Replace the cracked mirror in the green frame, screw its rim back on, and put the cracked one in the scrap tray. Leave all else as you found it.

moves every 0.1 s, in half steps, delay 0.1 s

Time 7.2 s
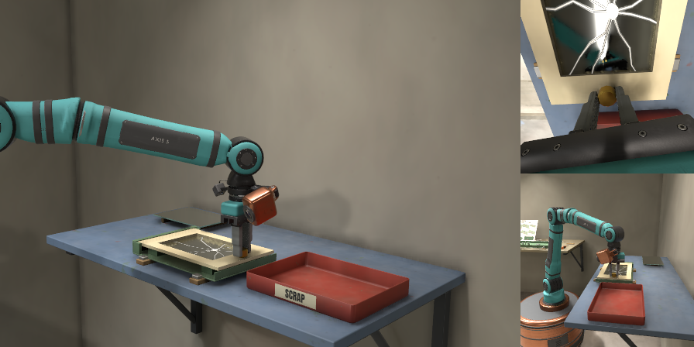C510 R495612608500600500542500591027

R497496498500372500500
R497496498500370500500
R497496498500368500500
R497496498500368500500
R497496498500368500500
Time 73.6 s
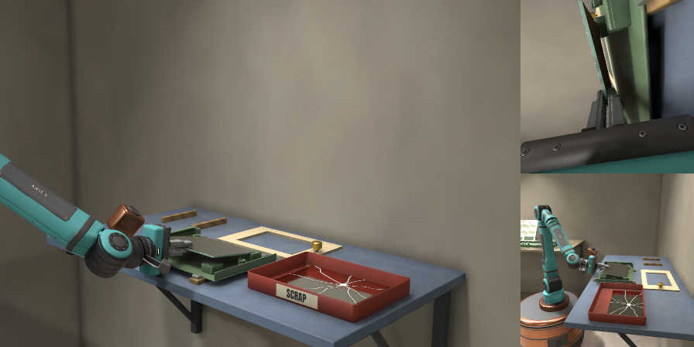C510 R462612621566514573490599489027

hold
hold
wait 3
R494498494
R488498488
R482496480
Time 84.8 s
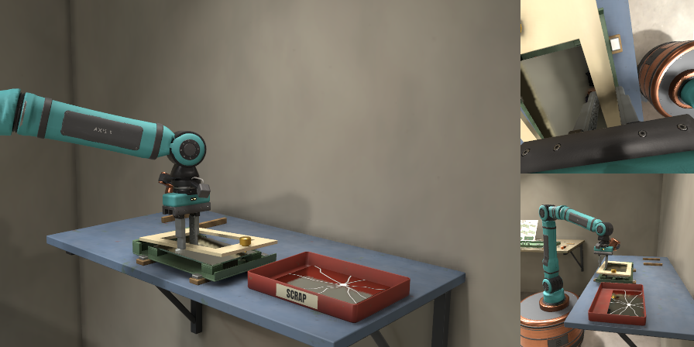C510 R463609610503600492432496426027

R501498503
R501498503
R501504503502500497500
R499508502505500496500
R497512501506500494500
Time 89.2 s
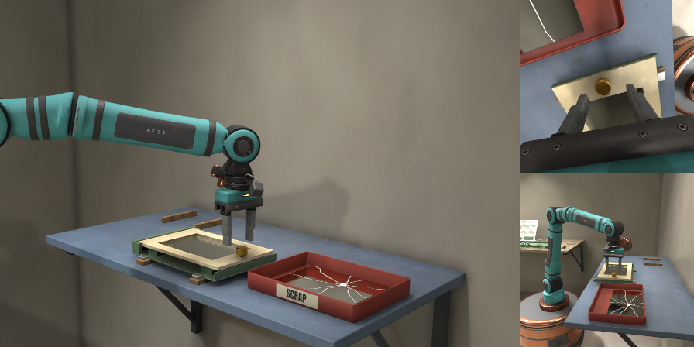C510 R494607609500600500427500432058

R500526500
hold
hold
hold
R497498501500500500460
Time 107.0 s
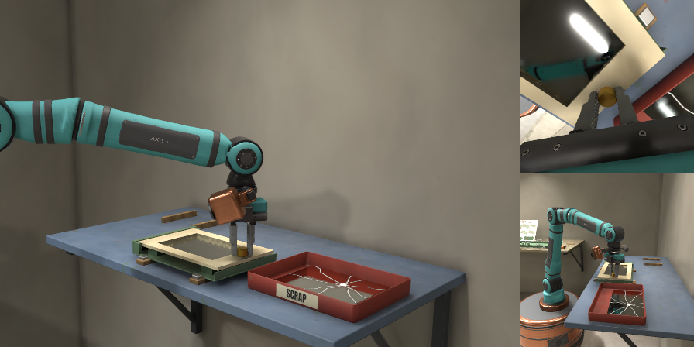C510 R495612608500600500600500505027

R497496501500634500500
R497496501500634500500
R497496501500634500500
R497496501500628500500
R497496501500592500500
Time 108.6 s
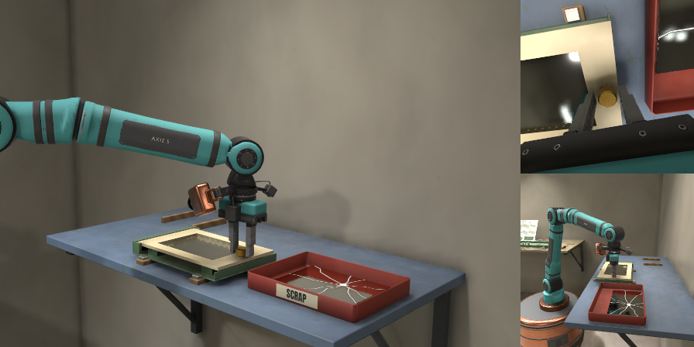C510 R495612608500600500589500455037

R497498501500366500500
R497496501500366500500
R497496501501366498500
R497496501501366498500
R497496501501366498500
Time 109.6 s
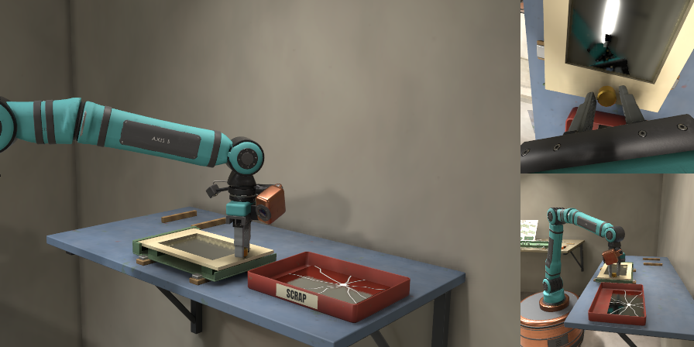C510 R495612609499600500498500600037

R498496499501366498500
R497498501500366500500
R497498501500366500500
R497498501500366500500
R497496501502366501500
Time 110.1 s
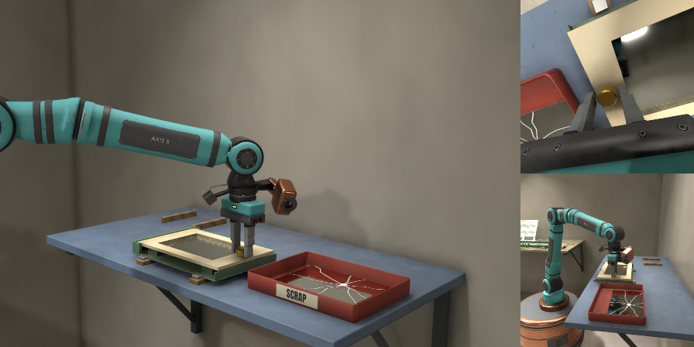C510 R495612609500600499422500563037

R498496499502364501500
R498496499502364501500
R498498499500366500500
R497498501500366500500
R497498501500366500500
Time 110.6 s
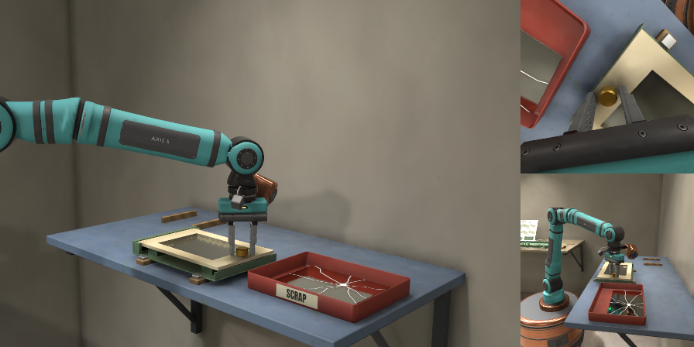C510 R495612608500600500408500461037

R497496501500366500500
R496496500500366500500
R496496500500366500500
R497498501500372500500
R497498501500410500500
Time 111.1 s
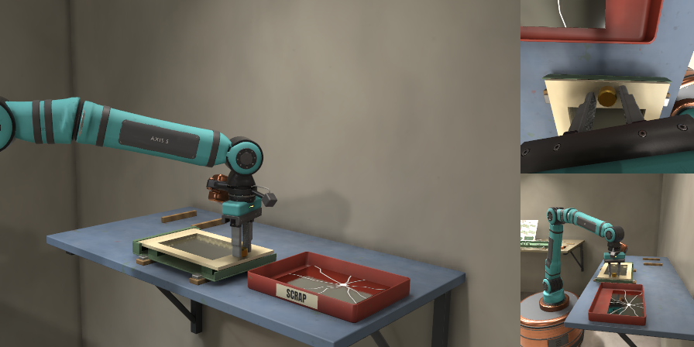C510 R495612608500600500472500404037

R497498501500452500500
hold
R498496499
hold
hold
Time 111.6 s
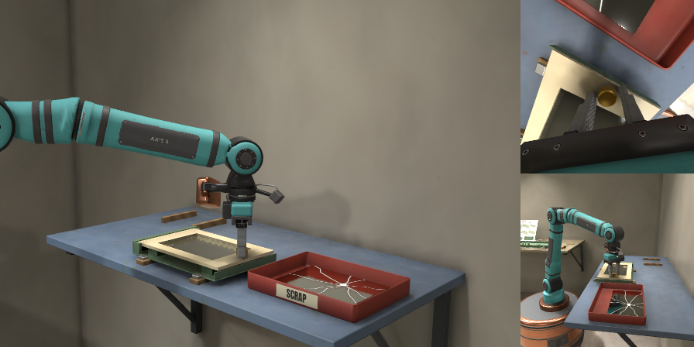C510 R495612608500600500502500400037

R497498501500544500463
R497498501500586500500
R497498501500622500500
R497498501500632500500
R497498501500634500500
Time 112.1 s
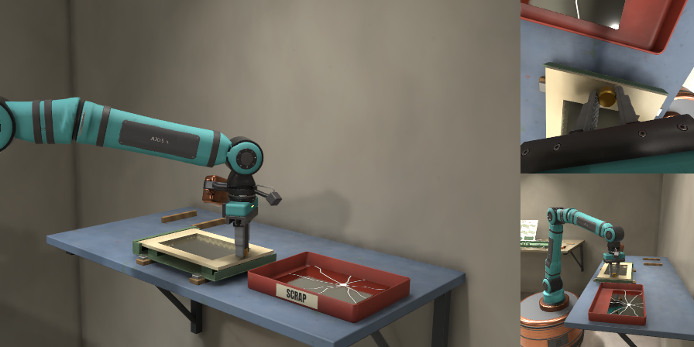C510 R495612608500600500456500410027

R497498501500634500500
R497498501500634500500
R497498501500634500500
R497498501500634500500
R497498501500634500500
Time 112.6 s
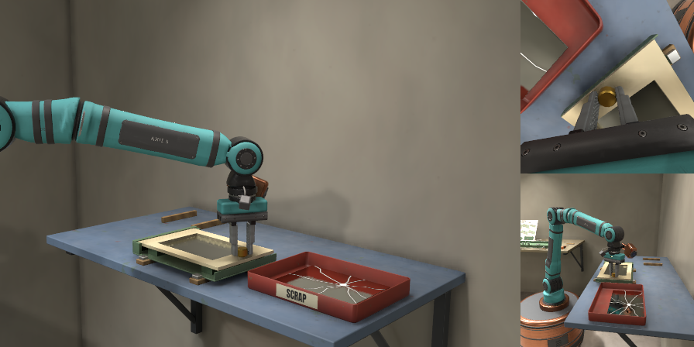C510 R495612608500600500401500487027

R497498501500634500500
R497498501500634500500
R497498501500634500500
R497498501500634500500
R497498501500634500500
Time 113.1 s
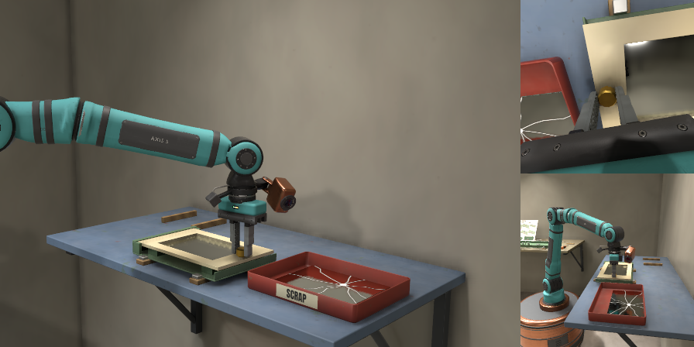C510 R495612608500600500433500574027

R499498502500636500500
R499498502500636500500
R499498502500634500500
R497498501500634500500
R497498501500634500500
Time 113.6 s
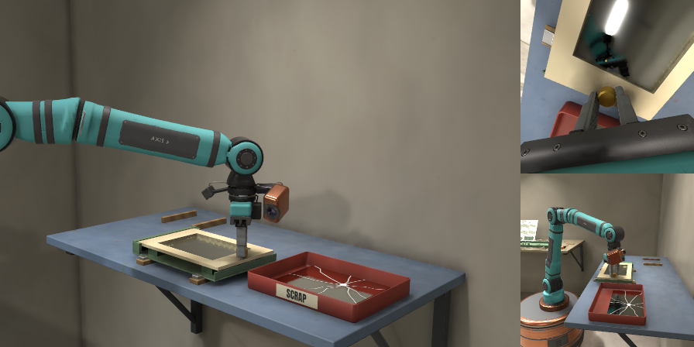C510 R495612608500600500525500597027

R497498501500634500500
R497498501500634500500
R498498499500634500500
R498498499500634500500
R498498499500634500500
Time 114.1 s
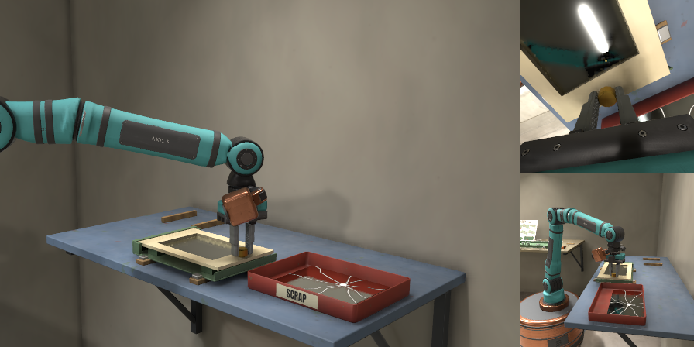C510 R495612608500600500597500525027

R497498501500634500500
R497498501500634500500
R497498501500634500500
R497498501500634500500
R497498501500628500500
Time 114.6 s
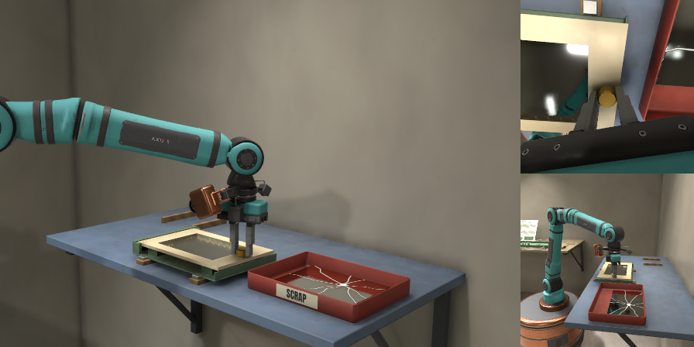C510 R495612608500600500581500441027

R497498501500592500500
R497498501500550500500
hold
hold
hold
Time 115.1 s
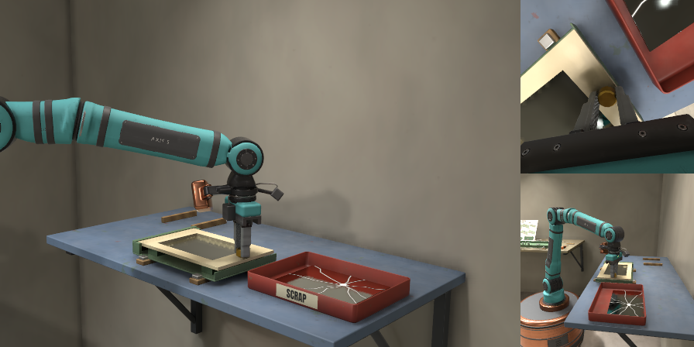C510 R495612608500600500542500409027

hold
R497498501500456500510
R497498501500412500500
R497498501500376500500
R498496499500366500500
R498496499498364499500
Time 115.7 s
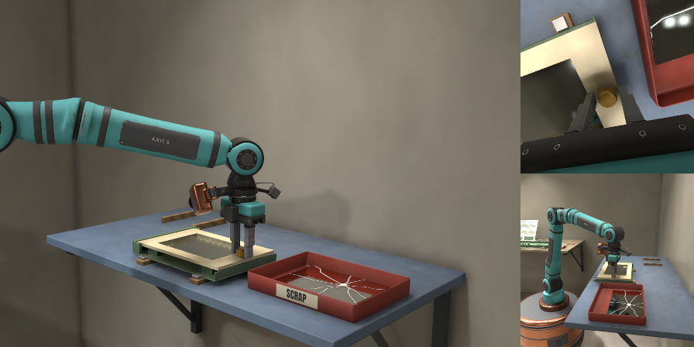C510 R495612609500600500579501439037

R498496499498364499500
R497498501498364499500
R497498501500364500500
R497498501500364500500
R497496501501364498500
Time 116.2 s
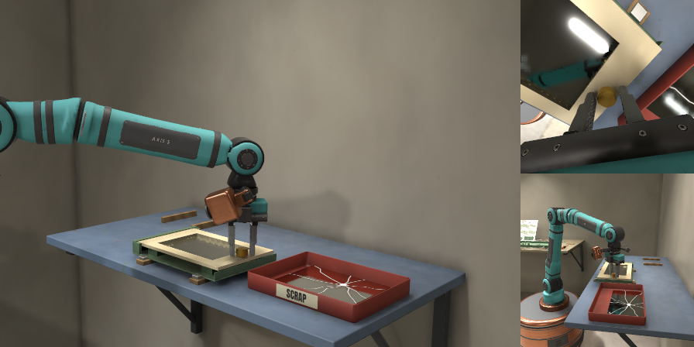C510 R495612609499600500594501533037

R496496500501364498500
R496496500501364498500
R497498501500364500500
R497498501500364500500
R497498501500364500500
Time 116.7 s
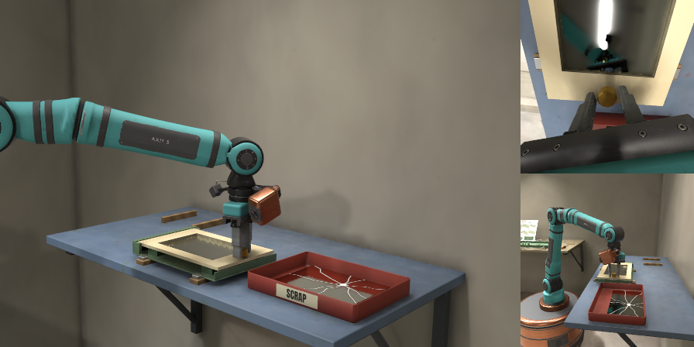C510 R495612609499600500514500599037

R498496499501364498500
R498496499501364498500
R498496499501364498500
R497498501500364500500
R497498501500372500500
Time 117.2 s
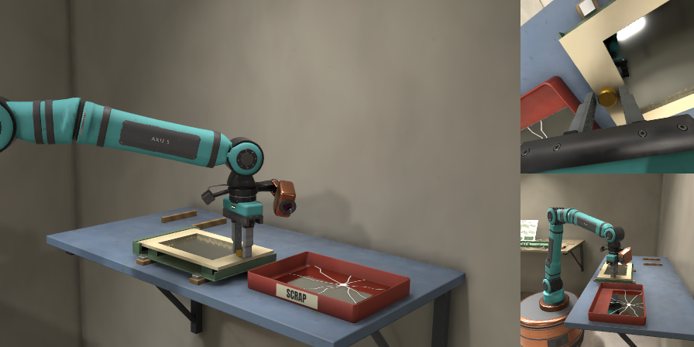C510 R495612608500600500432500573037

R497498501500408500500
hold
hold
R497496501502496501500
hold
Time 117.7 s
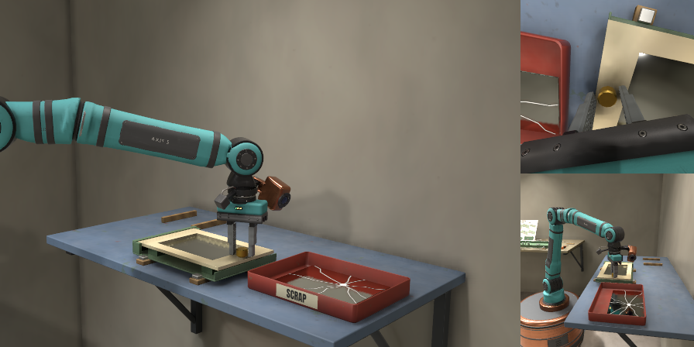C510 R495612608500600500405500531037

hold
hold
R498496499498546499463
R498498499498592499500
R497498501500628500500
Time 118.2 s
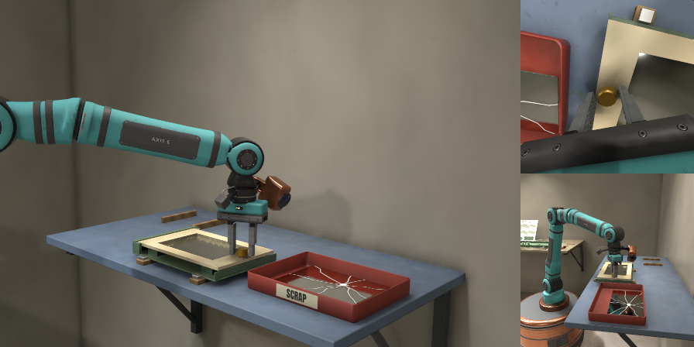C510 R495612608500600500413500549027

R497498501500638500500
R497498501500640500500
R497498501500640500500
R497498501500640500500
R497498501500640500500
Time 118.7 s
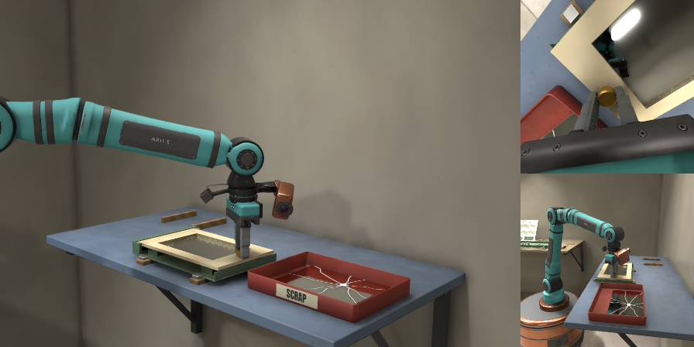C510 R495612608500600500485500599027

R497498501500640500500
R497498501500640500500
R497498501500640500500
R497496501500640500500
R497496501500640500500
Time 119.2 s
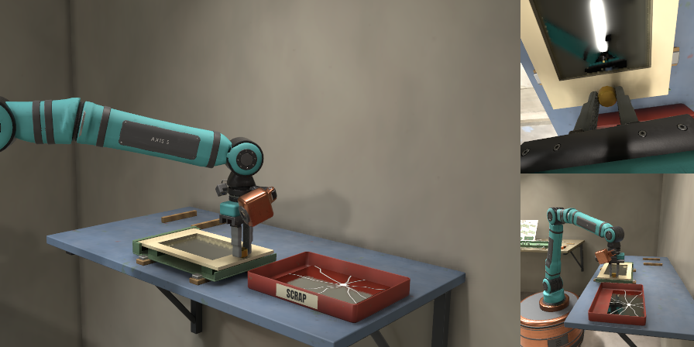C510 R495612608500600500583500556027

R497496501500636500500
R497496501499618502500
R497496501499596502500
R497496501500580500500
R497496501500570500500
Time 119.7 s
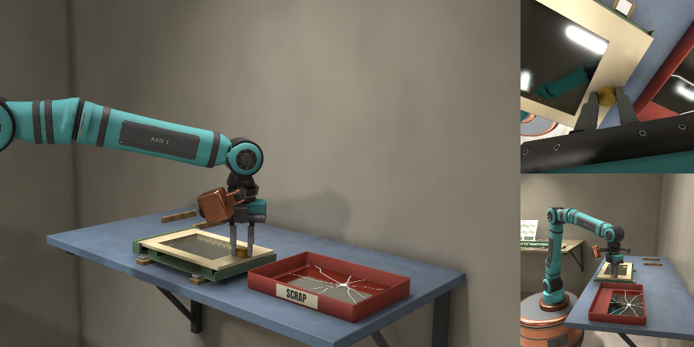C510 R495612608500600500599500484027

R497496501500550500500
hold
hold
hold
hold
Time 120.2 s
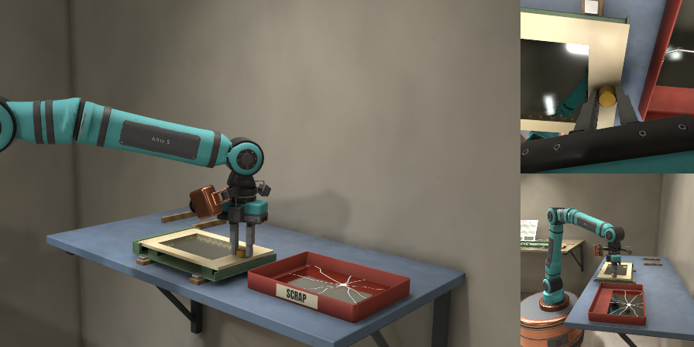C510 R495612609500600500591500459027

hold
R498496499500502500533
hold
hold
R497498501
hold
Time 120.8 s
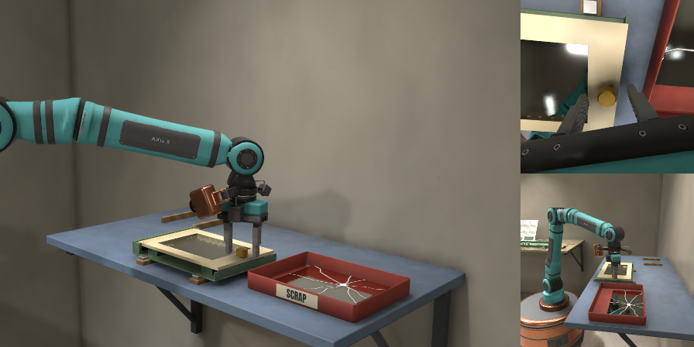C510 R495612608500600500591500458060

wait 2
R497480501
R496460500
R493430496
R488408488
R478392478
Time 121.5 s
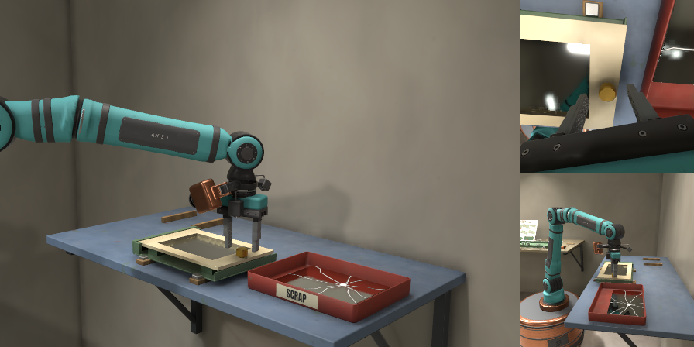C510 R494603608500600500591500458060

R468390467
R462396462
R462408462
R470430468
R476450477
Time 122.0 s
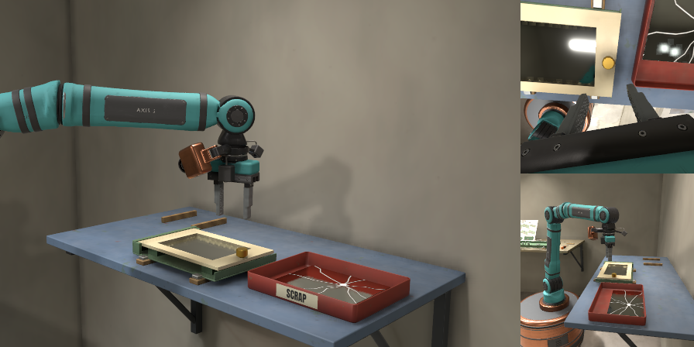C510 R488585601500600500591500458060

R485470486
hold
hold
hold
hold
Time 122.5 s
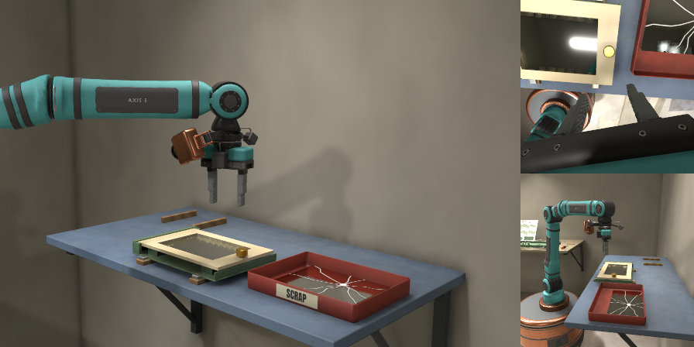C510 R486580599500600500591500458060

hold
hold
hold
hold
hold
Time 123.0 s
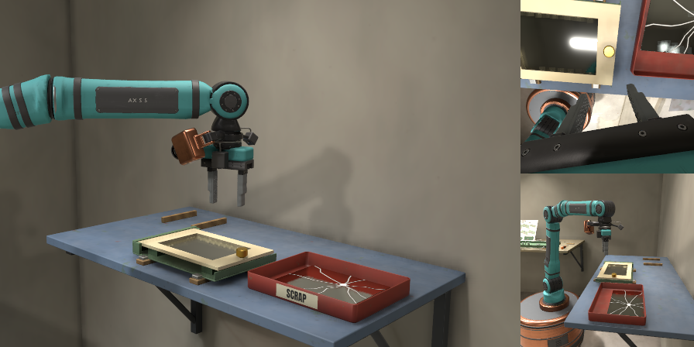C510 R486580599500600500591500458060

hold
